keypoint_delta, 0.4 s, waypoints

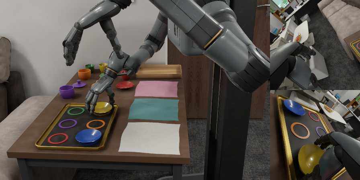R -165 557 1167, -4 100 -2, -78 -5 -62, 88, tips 19 -1 123, 29 107 123, 6 100 125, -17 94 122. L -103 196 702, 0 100 0, 100 0 9, 96, tips 17 13 122, 29 -106 123, 6 -107 125, -18 -107 121. Base. Camera 584, -2 38 92, 100 4 0

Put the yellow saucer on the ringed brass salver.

R500507500488500490512501509t500503500i500500500m500497500r500500500 L500500500 B500500500
